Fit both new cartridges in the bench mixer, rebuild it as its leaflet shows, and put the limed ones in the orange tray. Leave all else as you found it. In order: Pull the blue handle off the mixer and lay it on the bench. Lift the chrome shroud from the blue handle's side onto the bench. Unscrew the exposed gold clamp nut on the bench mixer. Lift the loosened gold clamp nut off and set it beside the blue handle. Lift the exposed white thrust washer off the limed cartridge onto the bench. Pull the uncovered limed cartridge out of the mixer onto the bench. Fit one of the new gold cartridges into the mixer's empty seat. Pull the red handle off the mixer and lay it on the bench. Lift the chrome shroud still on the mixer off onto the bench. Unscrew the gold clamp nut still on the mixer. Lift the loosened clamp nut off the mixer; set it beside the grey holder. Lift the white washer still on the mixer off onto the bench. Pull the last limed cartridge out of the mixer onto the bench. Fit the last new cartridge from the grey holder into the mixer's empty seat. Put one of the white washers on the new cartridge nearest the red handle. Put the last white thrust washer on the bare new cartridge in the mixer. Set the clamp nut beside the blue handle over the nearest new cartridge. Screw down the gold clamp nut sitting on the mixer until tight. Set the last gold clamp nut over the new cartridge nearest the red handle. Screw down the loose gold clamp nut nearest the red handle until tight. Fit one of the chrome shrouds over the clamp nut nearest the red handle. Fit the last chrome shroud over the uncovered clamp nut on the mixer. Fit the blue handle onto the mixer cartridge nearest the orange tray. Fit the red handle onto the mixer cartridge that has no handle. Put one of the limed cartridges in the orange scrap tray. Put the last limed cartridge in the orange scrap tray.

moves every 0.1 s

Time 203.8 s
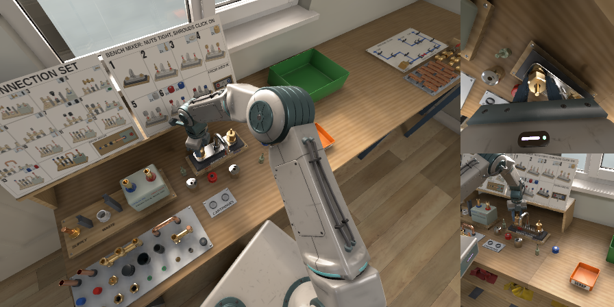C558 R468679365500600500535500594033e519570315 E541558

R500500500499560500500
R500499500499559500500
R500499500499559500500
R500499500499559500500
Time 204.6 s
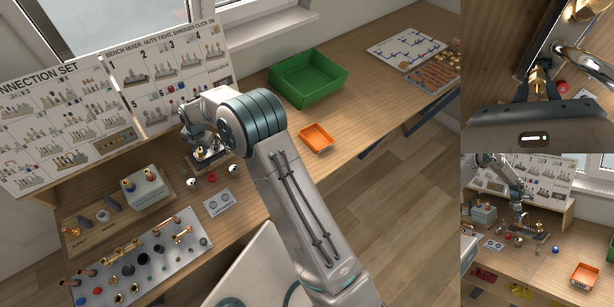C558 R468679364500600500589500455033e505566306 E541558

R500499501500559501500
R500499501500559501500
R500499501500559501500
R500498501500547501500
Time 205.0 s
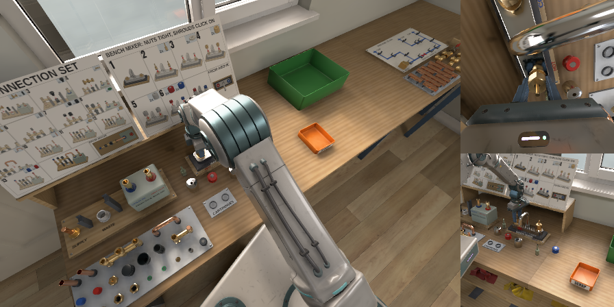C558 R468679364500600500527500404033e499567302 E541558

R500498501500525500500
hold
hold
hold
R500500500500500500500
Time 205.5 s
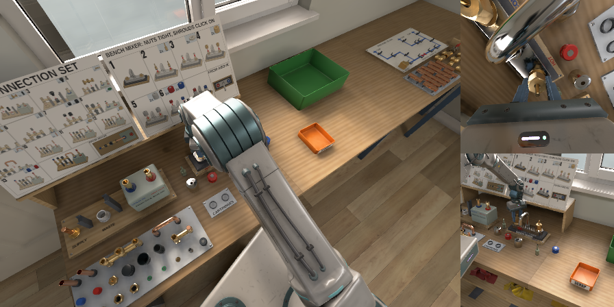C558 R468679364500600500504500400033e497567301 E541558

hold
hold
hold
R500500500500500500500
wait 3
R500500500500500500512
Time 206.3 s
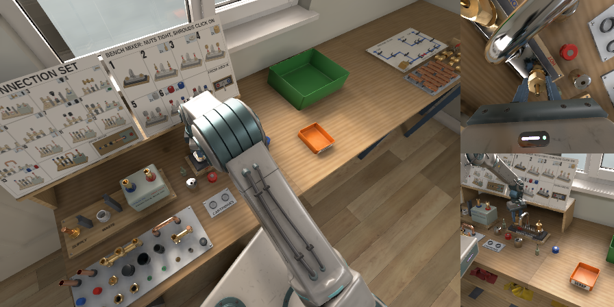C558 R468679364500600500503500400033e497567301 E541558

R500499501500499500500
R500499501500498500500
hold
R501500500500495500500
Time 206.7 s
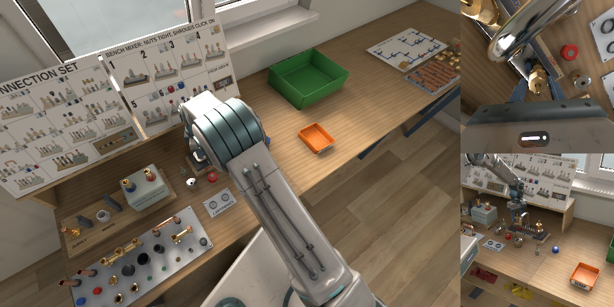C558 R468679365500600500506500400045e497567301 E541558

R501500500500476500500
R500500500500457500500
R500500500500446500500
R500499500501445500500
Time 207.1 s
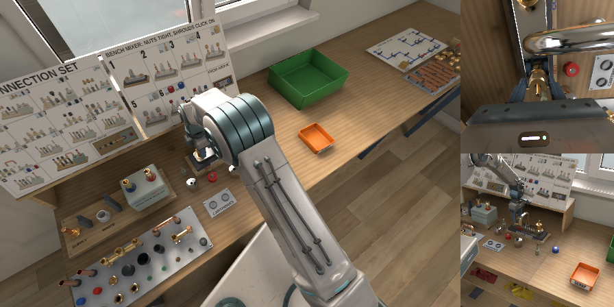C558 R468679365500600500561500421045e501567304 E541558

R500499500501445500500
R500500499500445500500
R500501499500445500500
R500500499500445500500
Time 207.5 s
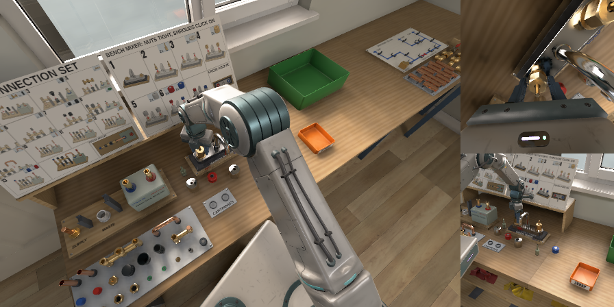C558 R468679365500600500599500487045e507567308 E541558

R500499499500444500500
R500500499500444500500
R500500500500445500500
R500500500501445500500
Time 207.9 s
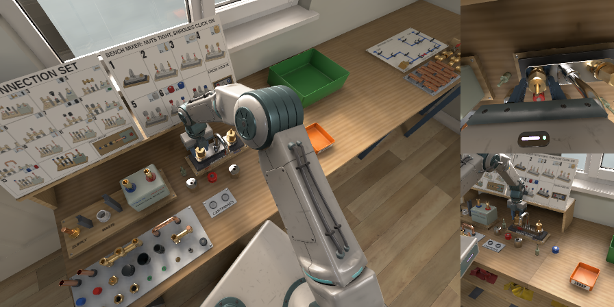C558 R468679365500600500579500561045e514568312 E541558

R500500500501445500500
R501500499500445500500
R500500499500445500500
R500500500501450500500
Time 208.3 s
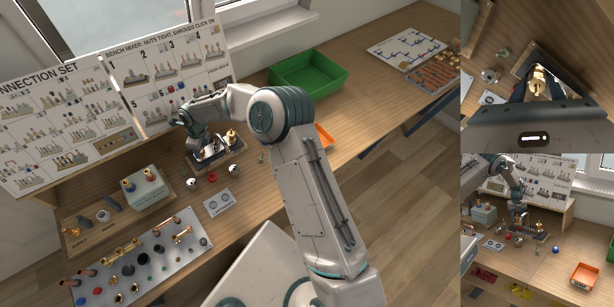C558 R468679365500600500514500599045e520570315 E541558

R500500500501469500500
R500500500500488500500
hold
R500500500500500500460
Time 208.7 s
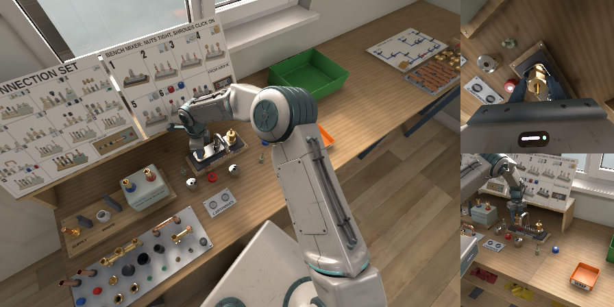C558 R468679365500600500495500600045e522571316 E541558

R500500500500500500460
R500500499500500500460
R500500500500500500490
R500500500500505500490
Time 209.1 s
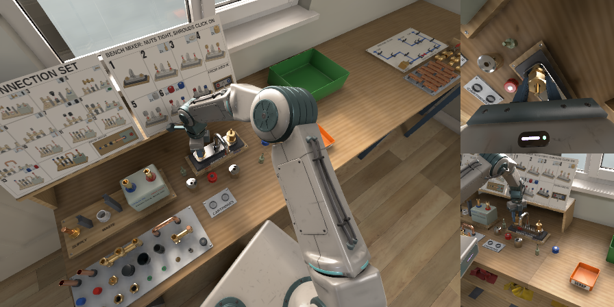C558 R468679365500600500495500600033e522571316 E541558

R500500500500524500490
R500500500500543500500
R500500500500553500500
R500500500499555500500
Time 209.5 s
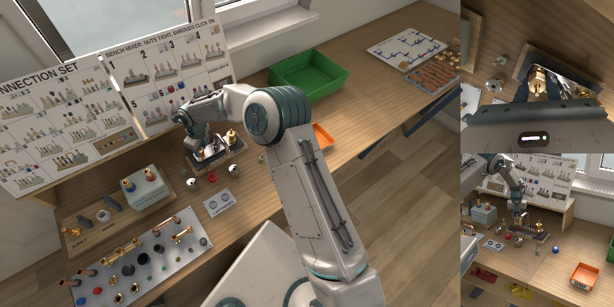C558 R468679365500600500552500586033e518569314 E541558

R500500500499555500500
R500500500499555500500
R500500500499555500500
R500500500499555500500
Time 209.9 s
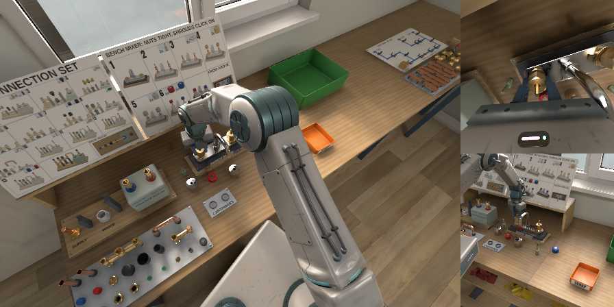C558 R468679365500600500597500524033e512567310 E541558

R500500500499554500500
R500500500499555500500
R500499500499555501500
R500499501500555501500
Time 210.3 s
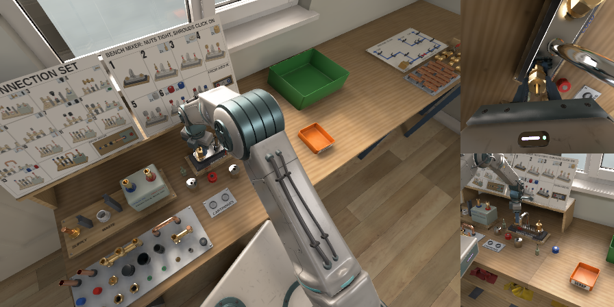C558 R468679364500600500586500449033e505566306 E541558

R500499501500554501500
R500499501500555501500
R500499501500555501500
R500499501500550501500
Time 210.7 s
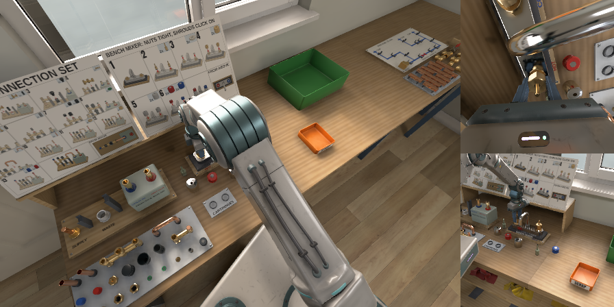C558 R468679364500600500527500404033e499567303 E541558

R500499501500531500500
hold
hold
R500499501500502501519
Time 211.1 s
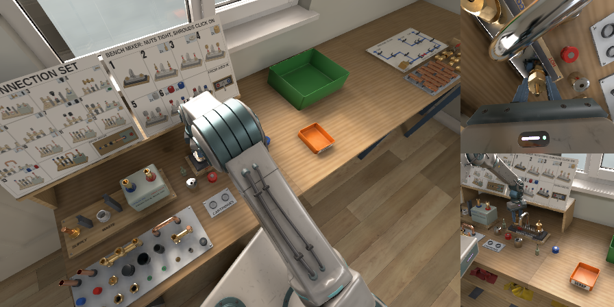C558 R468679364500600500510500401033e496567301 E541558

hold
hold
R500500500500501500500
hold
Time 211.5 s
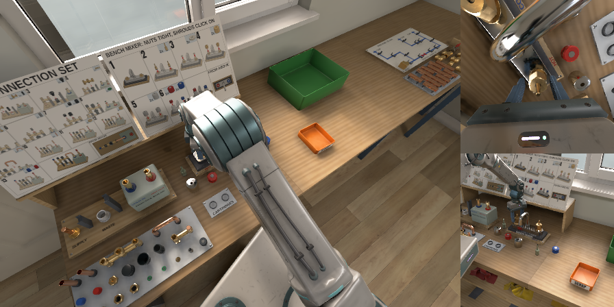C558 R468679365500600500508500400052e497567301 E541558

R500495499500496500500
R501487498500488500500
R500481494501483500500
R498480489500481500514
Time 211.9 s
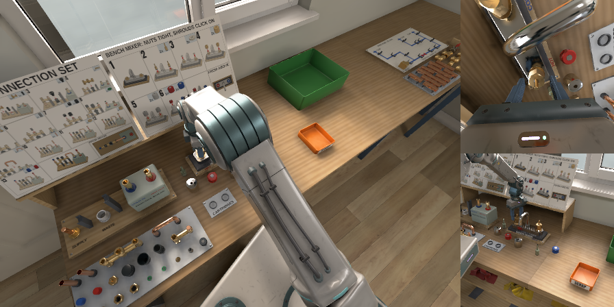C558 R468674363500600500525500403053e498564300 E541558

R495485481500481500500
R494492475500482500500
R493500471500482500500
R492506470500482499500
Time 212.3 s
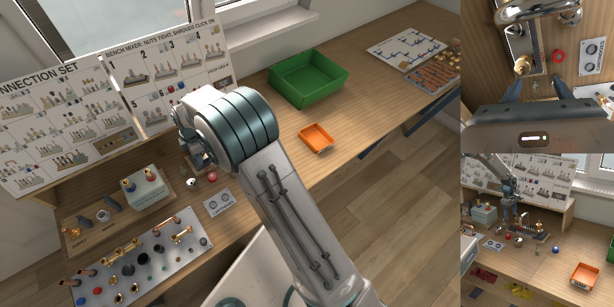C558 R465671353499600500550500413066e500557296 E541558

R493512470500481499500
R493515470500481500500
R493517472500482500500
R493519474500482500500
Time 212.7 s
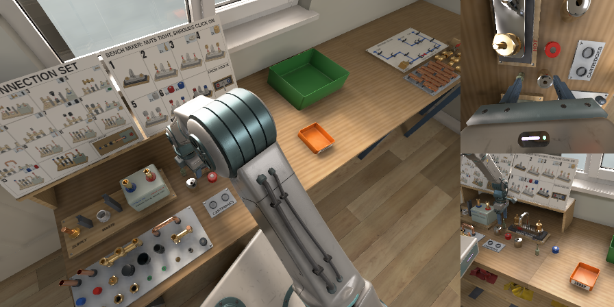C558 R462678341500600501571500429066e498555293 E541558

R494519478500482500500
R497517482500482500500
R498512488500482500500
R499508494500481500500
